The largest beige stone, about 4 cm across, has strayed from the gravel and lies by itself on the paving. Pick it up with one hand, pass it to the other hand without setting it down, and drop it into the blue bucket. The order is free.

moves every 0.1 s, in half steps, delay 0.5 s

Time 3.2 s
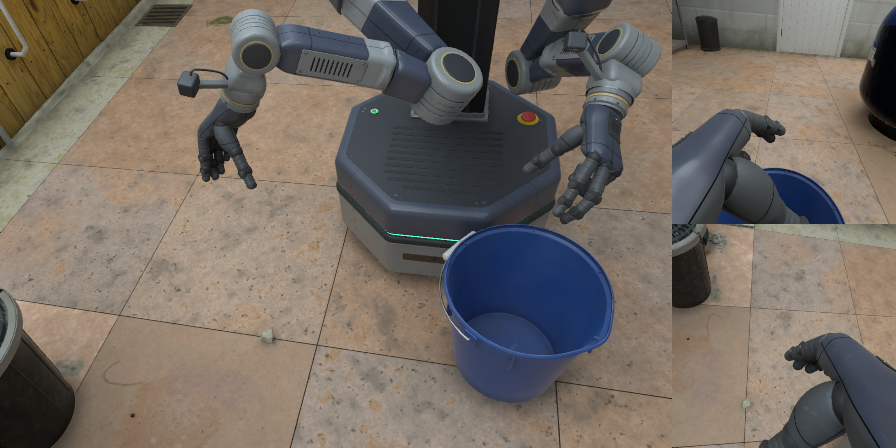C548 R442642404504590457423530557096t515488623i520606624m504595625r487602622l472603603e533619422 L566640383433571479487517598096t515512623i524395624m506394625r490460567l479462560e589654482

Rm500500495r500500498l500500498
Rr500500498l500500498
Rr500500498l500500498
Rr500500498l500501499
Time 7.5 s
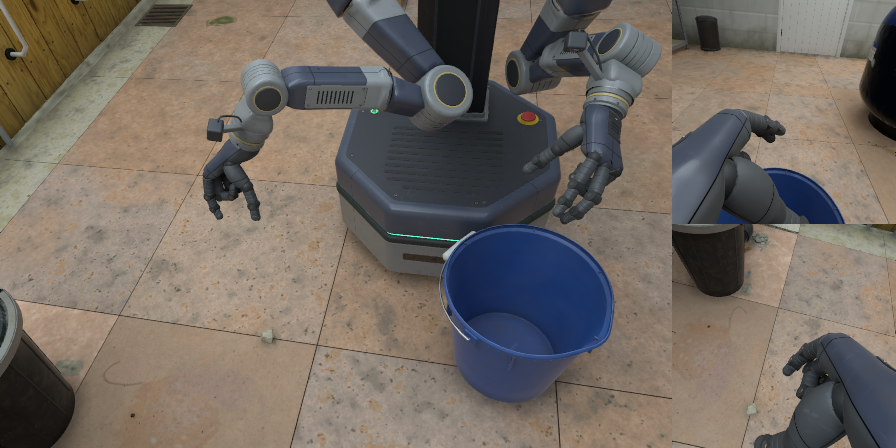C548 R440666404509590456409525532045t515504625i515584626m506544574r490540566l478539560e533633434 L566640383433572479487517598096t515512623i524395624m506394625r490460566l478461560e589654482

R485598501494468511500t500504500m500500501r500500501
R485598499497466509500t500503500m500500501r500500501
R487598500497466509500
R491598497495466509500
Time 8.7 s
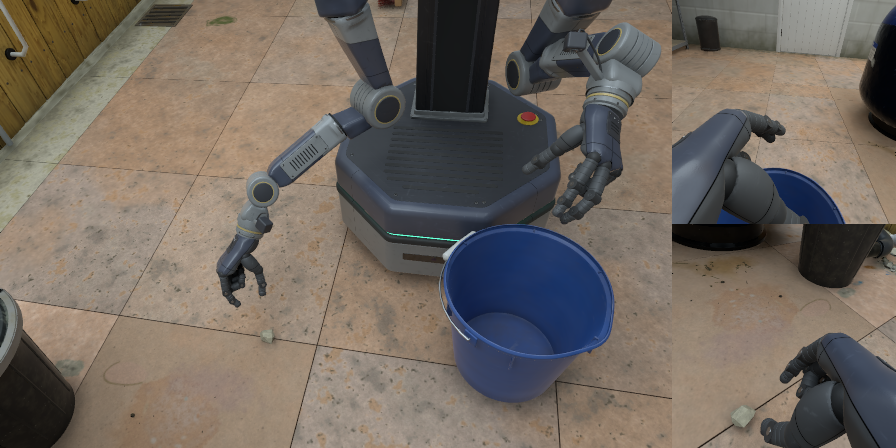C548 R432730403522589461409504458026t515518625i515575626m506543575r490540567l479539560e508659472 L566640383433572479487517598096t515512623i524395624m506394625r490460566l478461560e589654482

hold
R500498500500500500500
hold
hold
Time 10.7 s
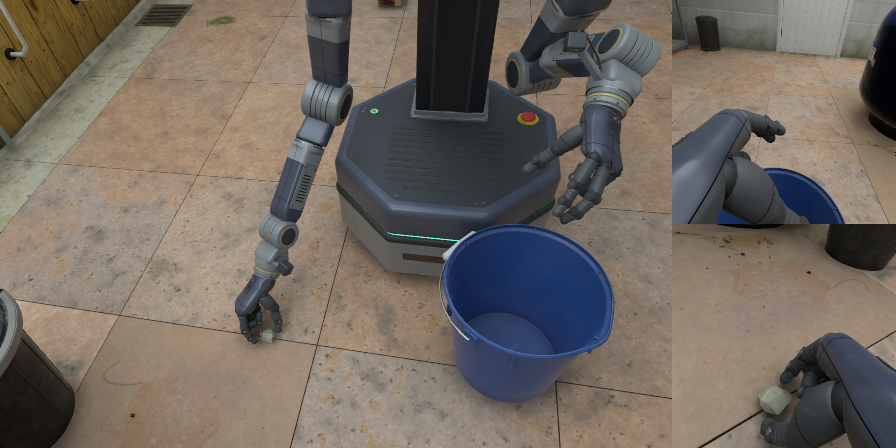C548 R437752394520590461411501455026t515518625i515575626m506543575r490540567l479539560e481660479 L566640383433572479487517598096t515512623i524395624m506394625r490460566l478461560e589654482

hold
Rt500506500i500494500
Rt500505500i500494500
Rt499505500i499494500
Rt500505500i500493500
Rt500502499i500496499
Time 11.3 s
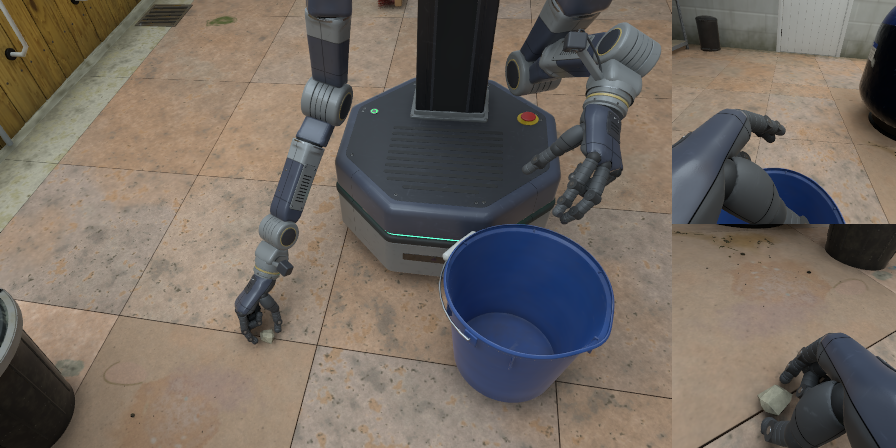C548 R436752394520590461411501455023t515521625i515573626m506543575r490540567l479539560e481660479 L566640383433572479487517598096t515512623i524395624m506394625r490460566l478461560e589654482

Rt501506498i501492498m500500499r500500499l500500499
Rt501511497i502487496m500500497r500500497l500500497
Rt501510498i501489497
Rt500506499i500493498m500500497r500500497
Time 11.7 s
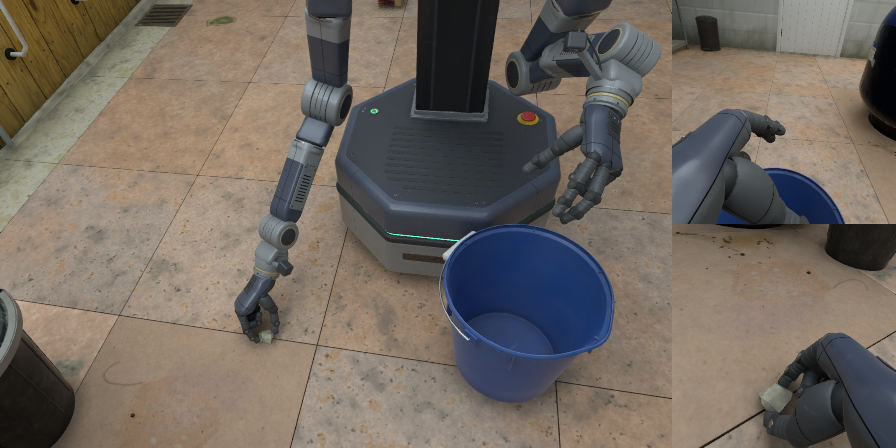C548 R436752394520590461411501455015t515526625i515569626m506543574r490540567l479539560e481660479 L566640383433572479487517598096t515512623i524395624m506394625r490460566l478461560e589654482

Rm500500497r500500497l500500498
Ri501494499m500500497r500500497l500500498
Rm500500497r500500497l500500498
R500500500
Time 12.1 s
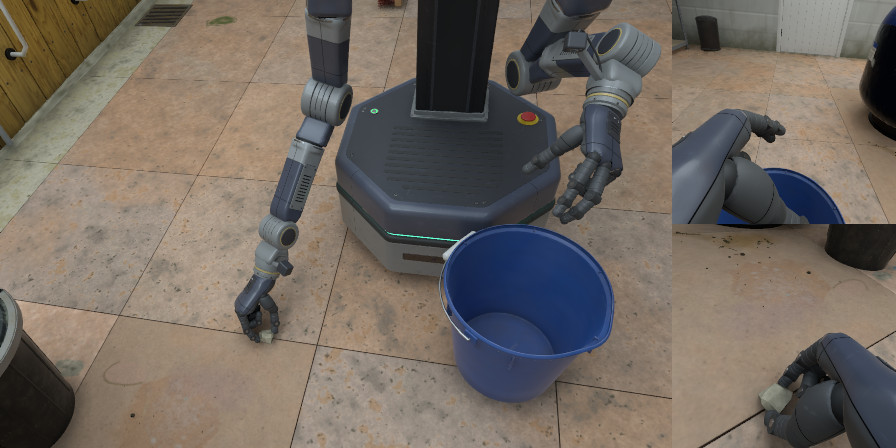C548 R436752394520590461411501455014t515527624i515567626m506543573r490540565l479539558e481660479 L566640383433572479487517598096t515512623i524395624m506394625r490460566l478461560e589654482

Rt501508498i501492498m500500497r500501498l500501498
Rt501509498i501491498
Rt501511497i501490497m500500497r500501498l501501498
R500496500t501513497i502488497m500501498r500501498l500501498 L500500500t500496501i500507501m500504500
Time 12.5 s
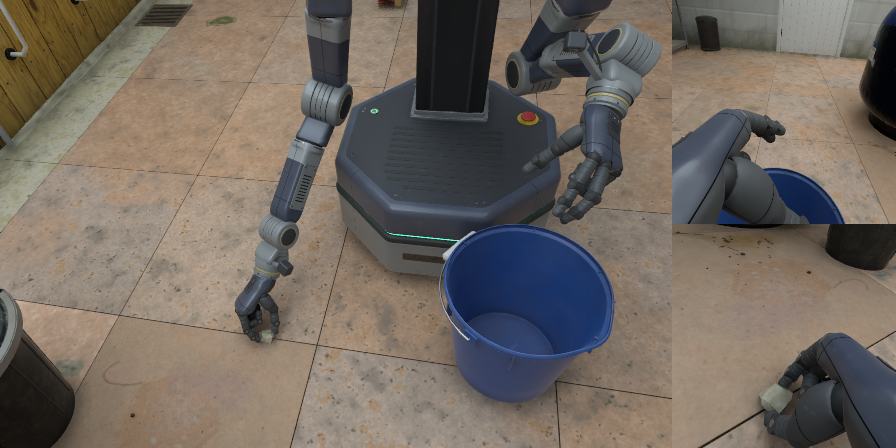C548 R437752394521590461411501455014t515526624i515567625m506544569r490540561l479539555e481660479 L566640383433572479487517598096t515512623i524395624m506394625r490460566l478461560e589654482

R502478501500496500500t501514497i502487497m500501498 L498502493505496504500t500488501i500515501m500512500
R505458498498492499500t500509498i501491498m500501498r499501498 L495504483511492506500t500489501i500514501m500512500
R508454494498492499500t500505499i500494499m500500499r499501499 L494504481513492507500t500487500i500511500m500512500
R515456495499492497500m500500501r500501500 L494504481513492507500t500488500i500511500m500512500
R517458495499492497500r500500501l501500501e566502481 L493504483513492507500t500487500i500511500m500512500
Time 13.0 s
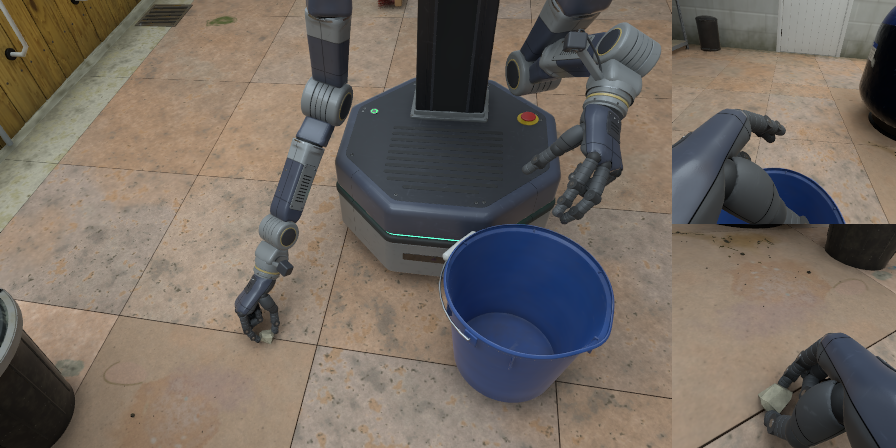C548 R437752394520590461411501455014t515526624i515567625m507544566r490541559l479540553e481660479 L566640383433572479487517598096t515512623i524395624m506394625r490460566l478461560e589654482

R512456491498494499500m500500502e595500442 L495504483512492508500t500494500i500504500m500512500
R518444485498490499500e602492422 L493508476516490510500t500495500i500504500m500505500
R534428482498484499500 L491510467521486512500t500497500m500504500
R550422479498484499500t501507499i502492498r500500501 L486512463527484514500t500496500
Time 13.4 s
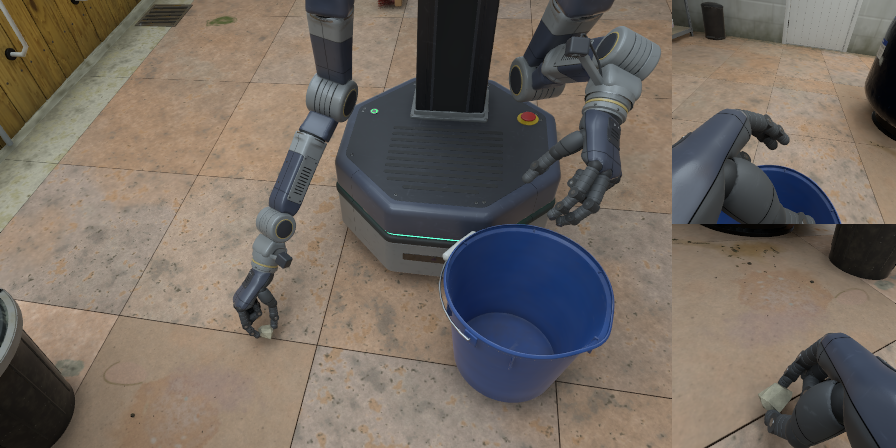C548 R438746394522589461413501451014t515527624i515567626m507545563r490542557l478541552e485660482 L565641380432570481482510598076t515500624i524410626m506406625r490460566l478461560e590656477

R557422478499484497500t501508498i502491498 L484512462528484516500t500498500i500502500m500502500
R560424475498482495500t501509498i502490498m500500499r500501499l500500499 L484514462528484516500t500491499i499505499m500505499r500499498l501500498
R561426473497482497500t501511497i501489497m500500498 L483516464527482514500t500499500i500500499m501500500r500499500l501500500
R564430470497482497500t501512497i501488497r500501498 L482516466527482514500i500499500m500499500
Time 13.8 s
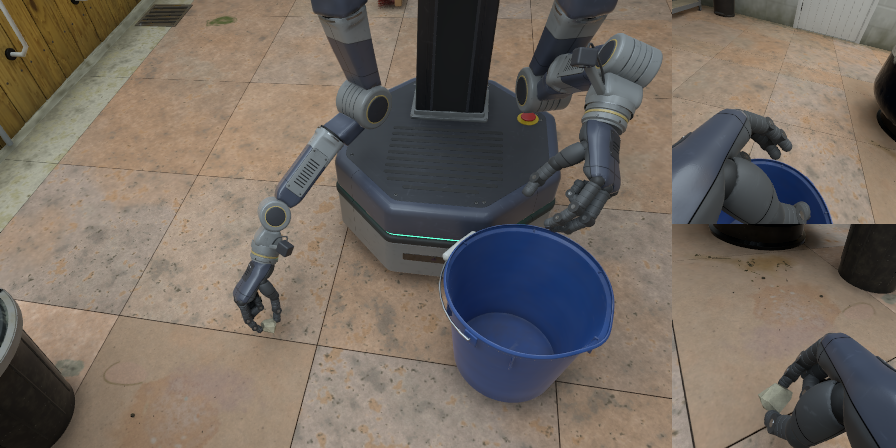C548 R442735391526589462416502446015t515527624i515568626m507544565r490542558l479541552e504659472 L563642375429568483475498597054t515489624i524419626m506420625r490460566l478461560e592659469

R566432468497482497500t501513496i501486496 L478518467526484516500r500500501l500500501
R569434467499482497500t501513497m500501499l500501499 L475520470526482516500m500499500
R569434467499482497500e523488502 L473522475528482516500
R569434467497484497500 L470524483528482516500
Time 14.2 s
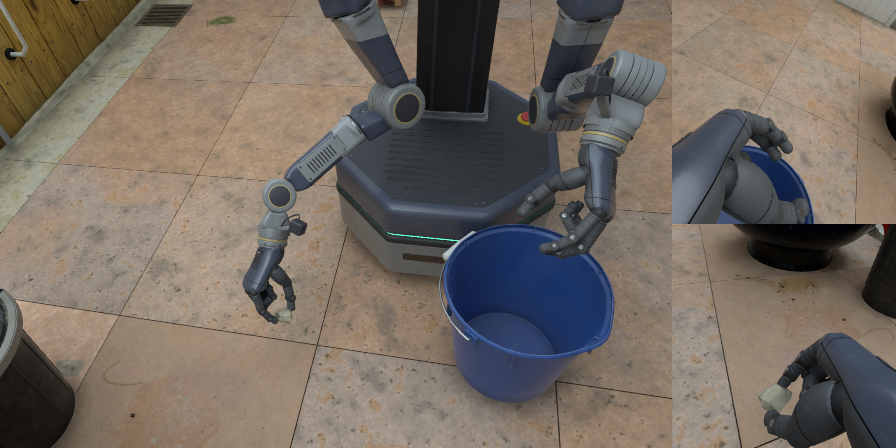C548 R454718386533587464423502436014t515527624i516567626m507544565r490542558l479541553e518655465 L559645367423562488466474590047t515485624i524423625m506423625r490460566l479461560e595660455

R571438466497482497500 L469526491527482514500
R573440467497482497500t501512497i502488497 L466526499527484514500
R573440467497482497500t501513497i502487497 L466526507528484516500
R573440467497482497500t501511497i502489497r500500499 L467524516528482516500
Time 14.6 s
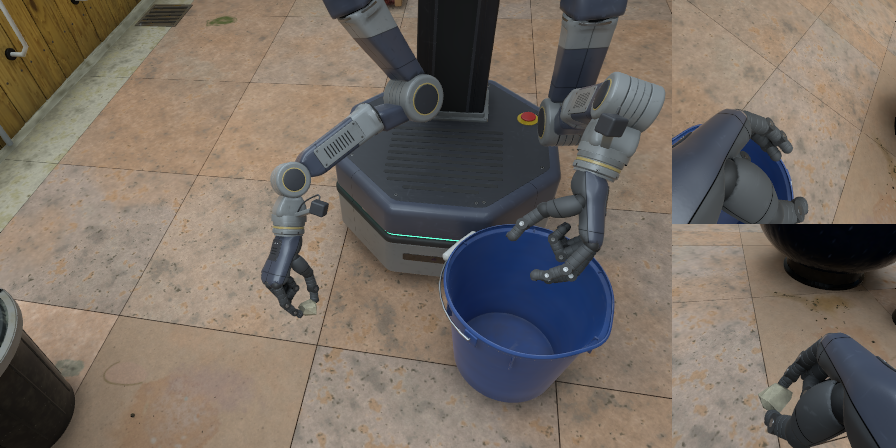C548 R469703379538586468433502426014t515527624i515567625m507545563r490543557l478541551e526651463 L554649359417555490458452577047t515484624i524422625m506422625r490460566l479461560e596660445

R571440466497484497500t501513497i502488497 L467520520527482514500
R569444467497486497500t501511497i502489497 L467520522527484514500
R561454473497486497500t500507498i501493498 L466520524526484516500
R548464479497488497500t501506499i501494499m500499501r500500501 L467518522528482516500
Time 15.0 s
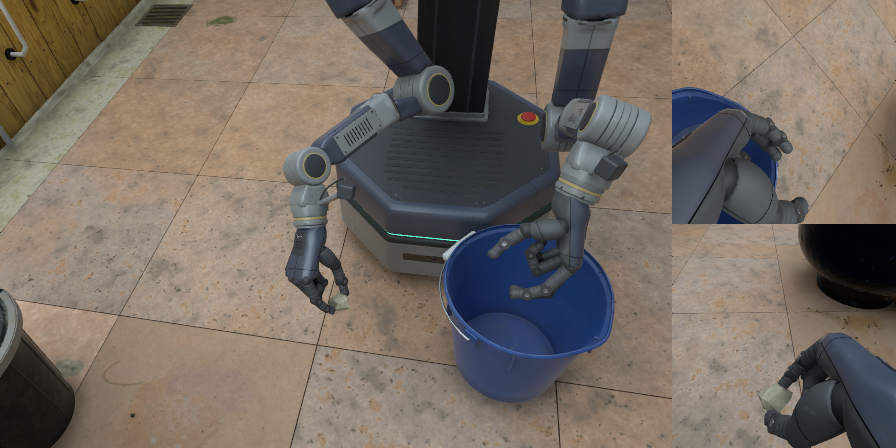C548 R485689372544585472443502418014t515527624i515567625m507545563r490543556l478542551e531648463 L547655357413547489456432559048t515485624i524422625m506422625r490460566l479461560e595659440

R536472483499492497500m500499502l501499501 L465516520529482514500
R522482491501494498500r500499502l501499502 L464514517525486513500
R508492496t500506499m500500502 L469512510521488512500
R500498500498500499500 L475510506518490510500
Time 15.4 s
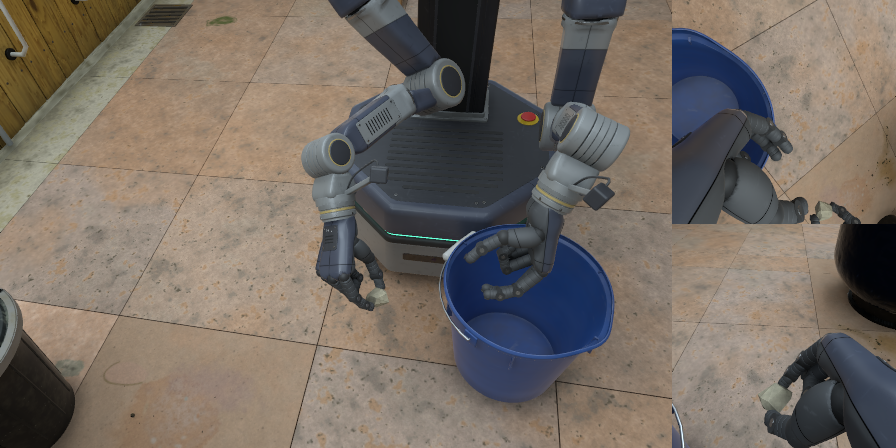C548 R501676365549584476454501411014t515527624i515567625m507545563r490543556l478542551e535644460 L539660360409539487459417537048t515485624i524422625m506422625r490460566l479461560e594659441

L480506502512492508500
L487502500507494505500
L496500501504498501500
hold
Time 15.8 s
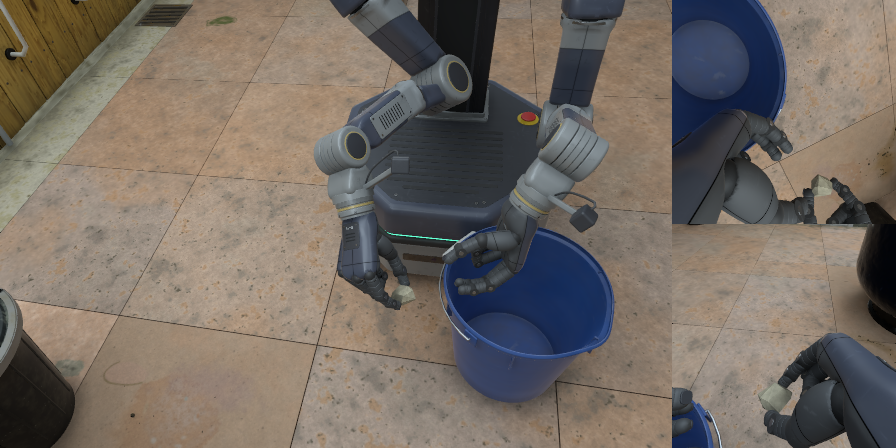C548 R510670361552583479460502408015t515526624i515568626m507544564r490543557l478541552e537642457 L532664365407532482465407514048t515485624i524422625m506422625r490460566l479461560e594660442

hold
L483506494
L466512488
L456516487
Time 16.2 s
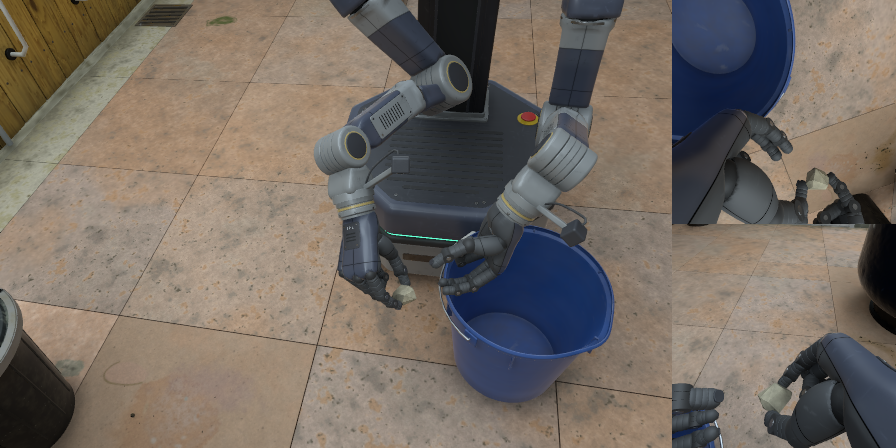C548 R510670361552583478460501408015t515526624i515567626m507545565r490542558l479541553e537642457 L527665365406528479471404502048t515485624i524422625m506422625r490460566l479461560e593659441

L453516488498500499500
L459512490
L467508492
L476506496
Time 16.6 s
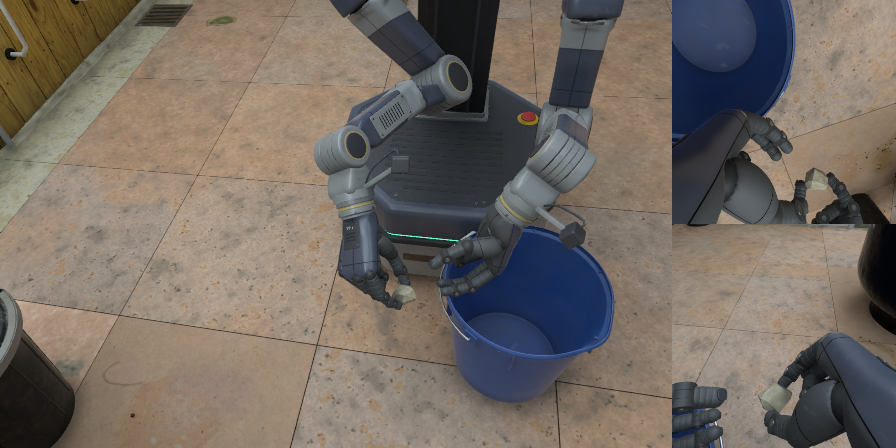C548 R510670361552583478460501408015t515526624i515567626m507545565r490542558l479541553e537642457 L526666364406528479471404501048t515485624i524422625m506422625r490460566l479461560e593659440

L486504497
L494502500
hold
hold
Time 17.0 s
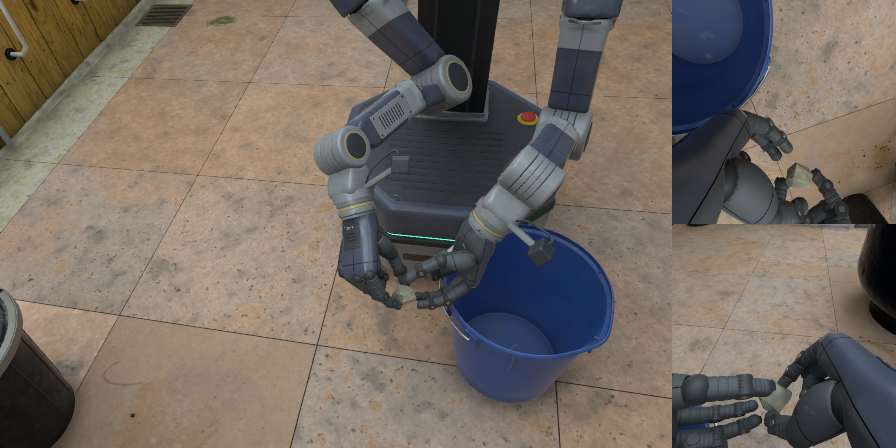C548 R510670361552583478460501408015t515526624i515567626m507545565r490542558l479541553e537642457 L516669361406528479471404502048t515485624i524422625m506422625r490460566l479461560e591658435

hold
hold
Lt500495500i500504500m500504500
Li500505500m500505500
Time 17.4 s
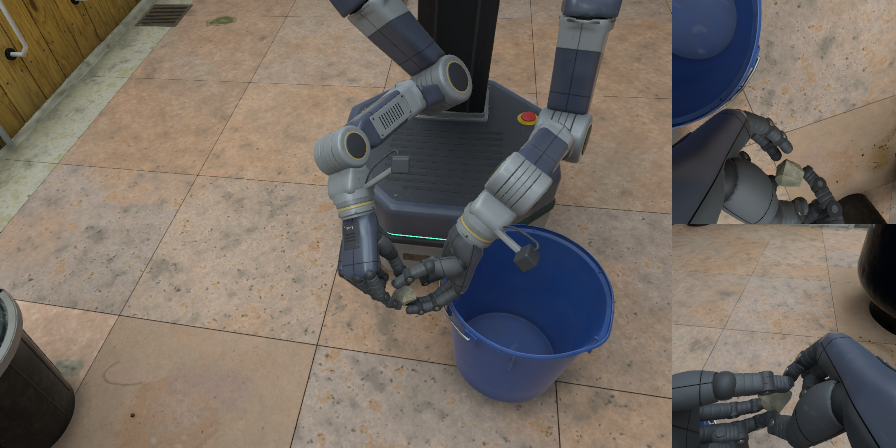C548 R510670361552583478460501408015t515526624i515567626m507545565r490542558l479541553e537642457 L512671361406528479471404502048t515485624i524422625m506422625r490460566l479461560e590658434

Lt500495500i500505500m500505500
Lt500496500i500505500m500505500
Rt501506499r500500501l500500501 Lt500496500i500505500m500505500
Lt500496500i500505500m500505500
Lt500496500i500505500m500505500
Lt500496500i500505500m500505500
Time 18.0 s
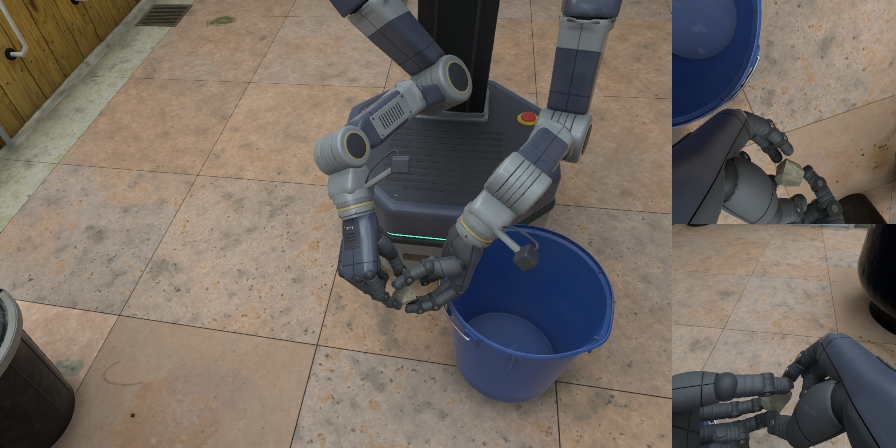C548 R510670361552583478460501408015t515526624i515567626m507545565r490542558l479541553e537642457 L512671361406528479471404502040t515481624i524426625m506426625r490460566l479461560e590658434

Lt500496500i500505500m500505500
Lt500495500i500505500m500505500
Lt500495500i500506500m500505500
Lt499498500i500506500m500505500
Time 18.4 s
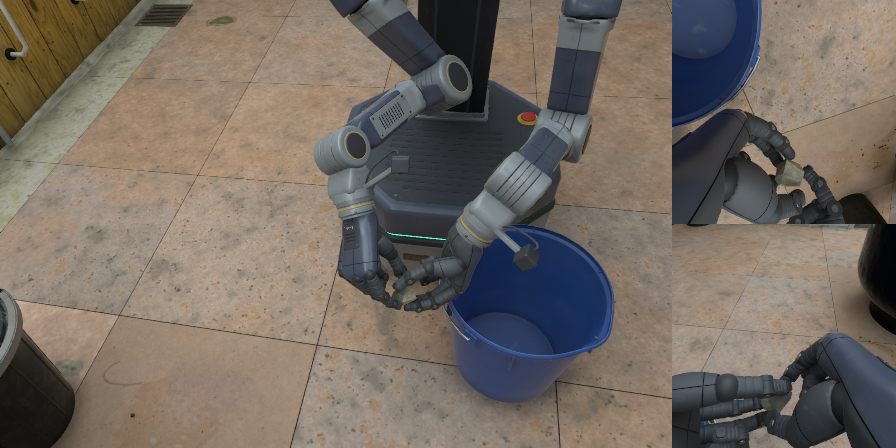C548 R510670361552583478460501408015t515526624i515567626m507545565r490542559l478541553e537642457 L512671361406528479471404502030t515476624i524432625m506431625r490460566l479461560e590658434

Lt500501500i500501500m500503500
Lt500491497i499504498m500503498r500500499l500500499
Lt502483495i499506497m499505497r500500497l500500497
Lt502477493i498510497m499508496
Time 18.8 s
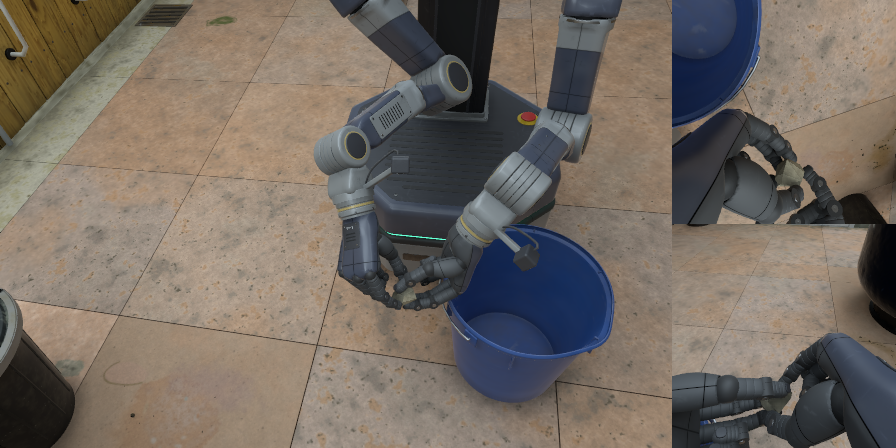C548 R510670361552583478460501408015t515526624i515567626m507545565r490542559l478541553e537642457 L512671361406528479471404502019t515472625i524437626m506438625r490460566l479461560e590658434

Lt502479494i498510497r500500497l501500497
Lm500509496r500500497l501499498
Lt502481494i499511496l501499498
Lr500500497l500500498
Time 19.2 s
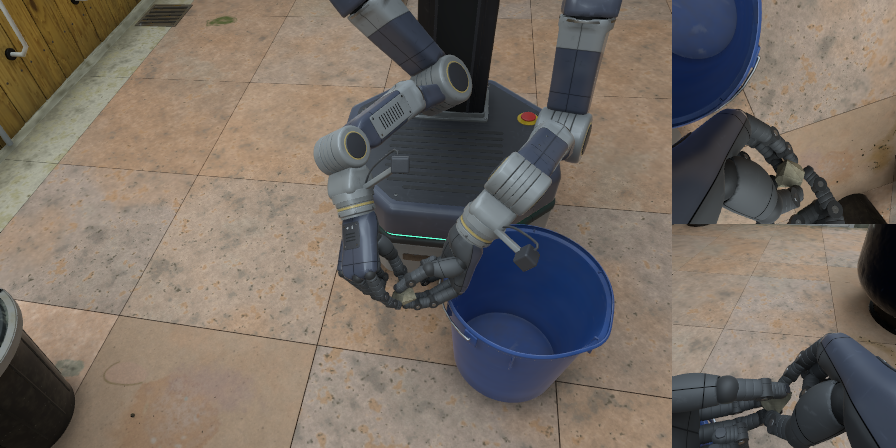C548 R509670361552583478460501408015t515526624i515567626m507545565r490542559l478541553e537642457 L512671361406528479471404502017t515471624i524439625m506440625r490460566l479461559e590658434

Ll500500498
Rt501505499i500495499 Lr500500497l500500498
Rt500502500i500498500
Rt500499500i500501500 Lr500499498l500499498
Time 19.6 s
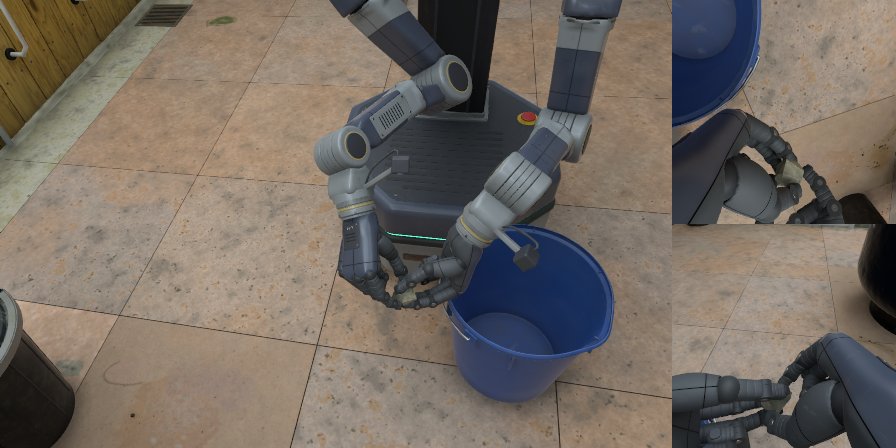C548 R510670361552583478460501408015t516526624i515567626m507545565r490542559l478541553e537642457 L512671361406528479471404502015t515469624i523439626m506440625r490460562l479460556e590658434

Rt500498500i501502500
Rt500497500i500503500
Rt500496500i500504500 Lt503481493r499499499l500499499
Rt500489500i500511500m500499504r500499503l500500502
Rm500500506r500498503l500500503
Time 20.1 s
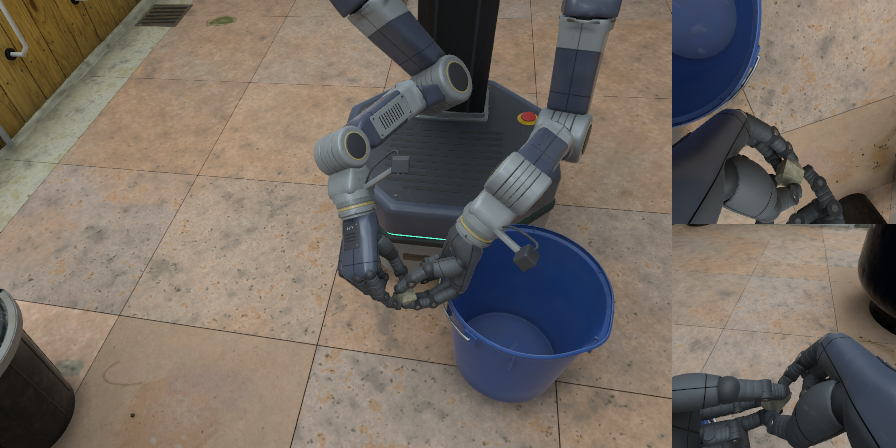C548 R510670361552583478460501408016t516526625i515568626m507545565r490542559l478541553e537642457 L512671361406528479471404502015t515469624i524440625m507440625r490460558l479460553e590658434

Rm500499507r500498504l500498505 Lt503481494r500498499
Rr500499503l501498503
Rm500500503l501499503
Rt499500500r500500502
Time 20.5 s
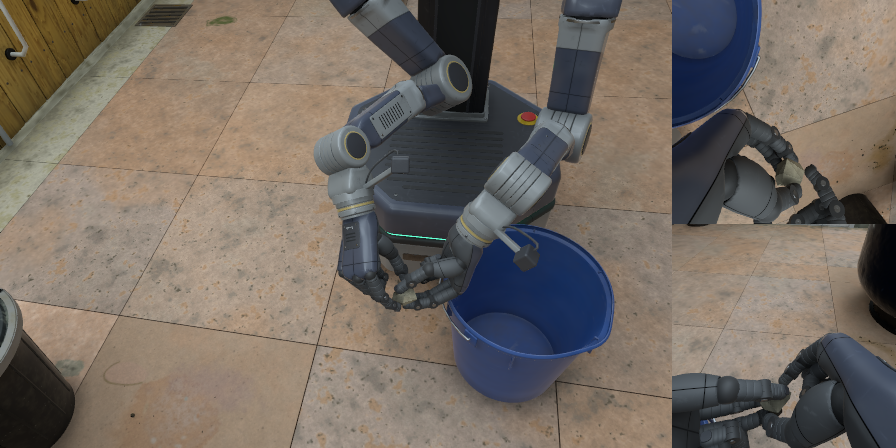C548 R509670361552583478460501408021t516522625i515572626m507545566r490542559l478541553e537642457 L512671361406528479471404502015t515469624i524439625m507440625r490459557l478458551e590658434

Rl500500501 L503496499499500497500
R490498505r500500502 L515490495496500492500
R474496512 L532482492495502485500
R459492519e487506489 L552472491489506477500
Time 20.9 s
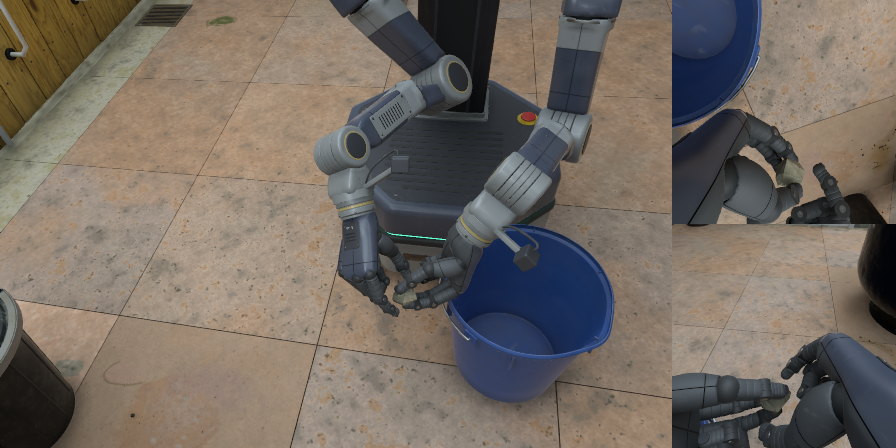C548 R509670361552583478460501408034t516513625i516581626m507543573r490540564l479539558e537642457 L512671361406528479471404502015t516470624i524439625m507440625r490457556l478458551e590658434

R450490522e484506484 L568466492487508470500
R452492521 L577470500487508466500
R457494519 L578478507485506465500
R467494514 L579488515485506465500
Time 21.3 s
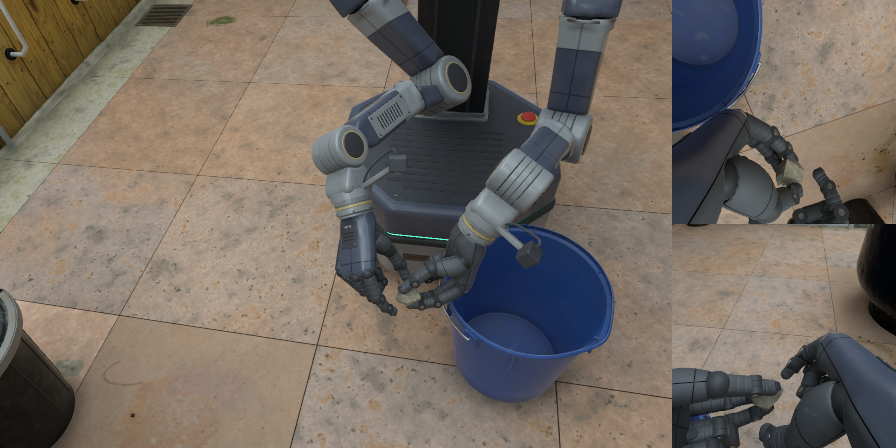C548 R508670362552583478460501408034t515513625i516581626m507544574r490540566l479539559e537643457 L515670360408532479467406503015t516470624i524439625m507440625r490457556l478458551e590658433

R480494510 L578500519487508466500
R489496507 L575516522487508466500
L570530525487508466500
L562542524487506466500
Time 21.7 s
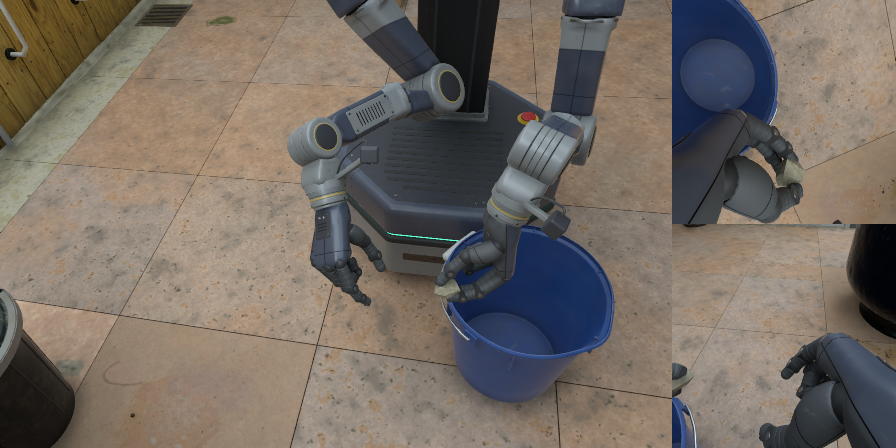C548 R498668366552583478460501408034t515513625i516581626m507544574r490540566l479539559e534644455 L530664359416550480446417515015t516470624i524440625m507440625r490457556l478458551e591657430

L554554521487506466500
L545562518484508467500
L536568517485508465500
L531574515487506466500
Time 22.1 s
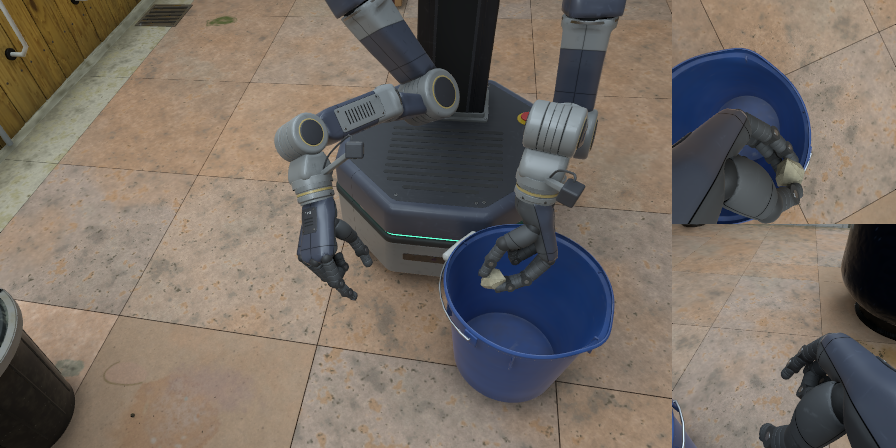C548 R494667368552583478460501408034t515513625i516581626m507544574r490540566l479539559e531645453 L548666363430568478428435526015t516470624i524440625m507440625r490457556l478458551e594659436

L524574511486506467500
L518568509487506470500
L513558507490504475500
L509544505491502482500t502480494m499507497
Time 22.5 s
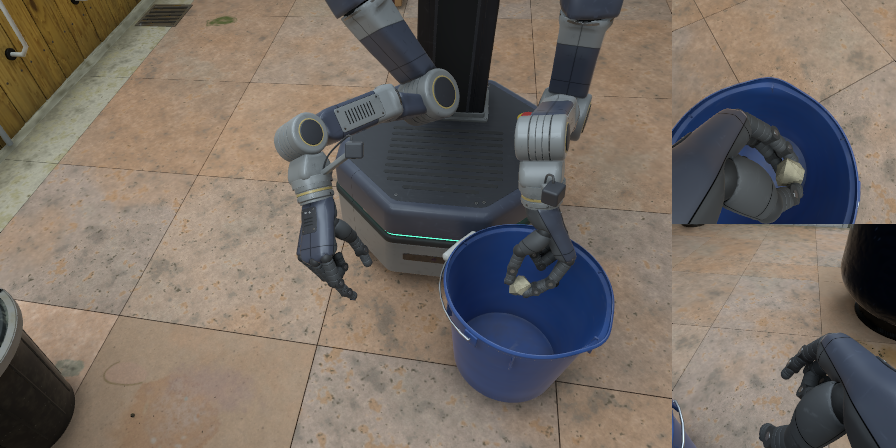C548 R494667368552583478460501408034t515513625i516581626m507544574r490540566l479539559e531645453 L560679367449581473416459536015t516470624i524440625m507440625r490457556l478458551e596660452

L506530502494502487500
L504514501496502492500
hold
hold
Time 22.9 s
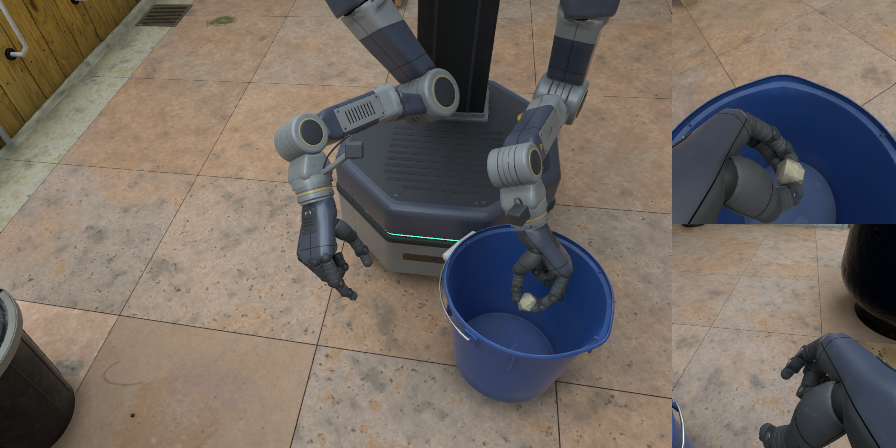C548 R494667368552583478460501408034t515513625i516581626m507544574r490540566l479539559e531645453 L566695369468589467411484543015t516470624i524440625m507440625r490457556l478458551e598659464

hold
hold
hold
hold
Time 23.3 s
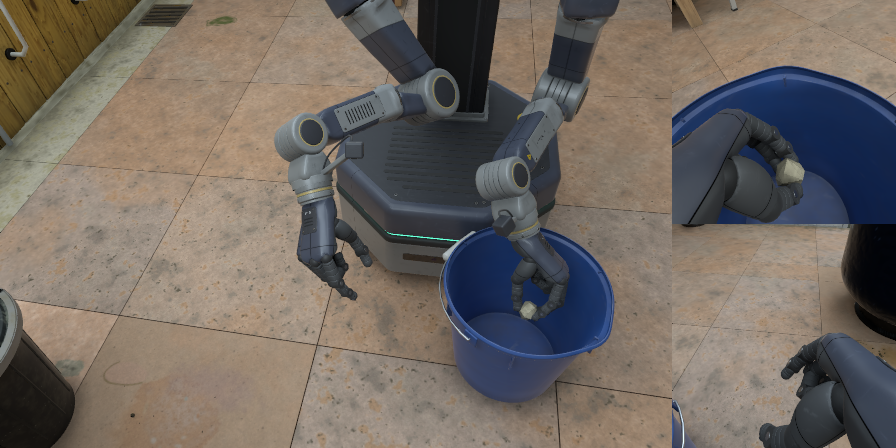C548 R494667368552583478460501408034t515513625i516581626m507544574r490540566l479539559e531645453 L567701369475590464411493545015t516470624i524439625m506440625r490457556l478458551e599659466

hold
Lt501490497i499506498m500504498
Lt501500500i500501500m500501500
Lt500502500i500498500m500498500
Lt500502500i500497500m500497500
Lt500503500i500496500m500496500
Lt500507500i500491500m500492500r500501502l500501501
Lt499514500i500484500m500484501r500500504l500500503
Li499486500m500485501r500501505l500501503
Lm500489500r500503505l501502506
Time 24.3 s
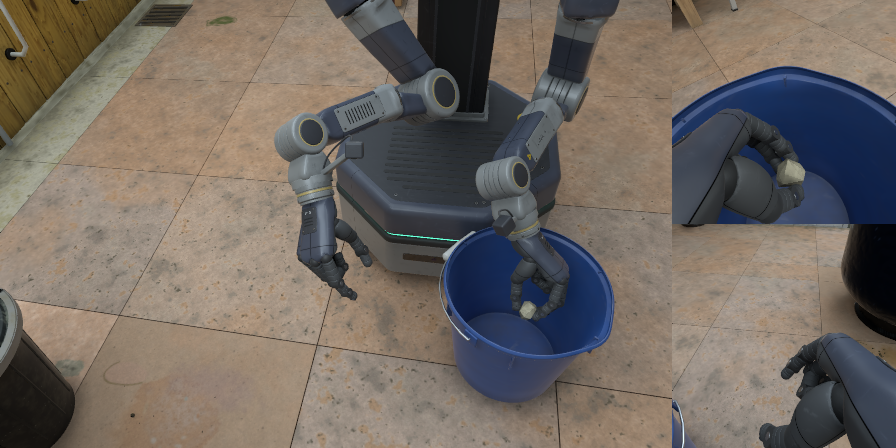C548 R494667368552583478460501408034t515513625i516581626m507544574r490540566l479539559e531645453 L567701369475590464411493545019t516472625i524438626m506439625r490457556l478458551e599659466

Lr500503504
Lr500501504l500500503
Lr500500502l500500502
Lr500500502
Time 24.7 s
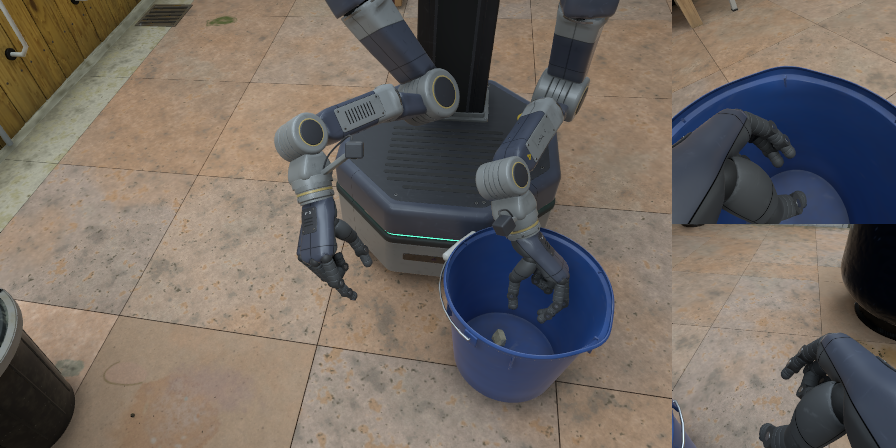C548 R494667368552583478460501408034t515513625i516581626m507544574r490540566l479539559e531645453 L567701369475590464411493545040t516482625i524426626m506427626r490457559l478459553e599659466

Lr500500502
L499480502
L501450504l501500501
L504422512
